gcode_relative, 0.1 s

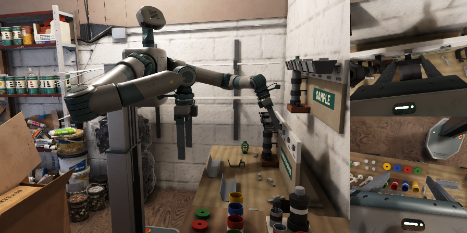R 339 -511 342, 0 0 -100, 0 100 0, 128. L 726 113 300, 41 0 -91, 0 -100 0, 79. Base. Camera 522 -1449 640, -22 96 -18, 98 22 -3

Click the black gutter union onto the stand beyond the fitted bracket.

T2 G91 G1 X0.0 Y0.0 Z0.0 A0.0 B0.0 C0.0 S69.0
